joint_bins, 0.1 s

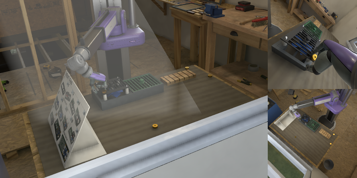R joints 27 86 235 30 -108 -123, 651 -220 122, 0 0 -100, -18 98 0, 20, tips 15 21 122, 16 75 123, 6 36 87, -9 31 78, -18 32 70. Torso joints 691. Base. Camera 2050 -363 870, -85 20 -48, 27 96 -7

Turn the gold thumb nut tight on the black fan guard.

127 128 131 128 128 128 60 128 128 128 128 128 128 128 128 128 128 128 128 128 128 128 128 128 128 128
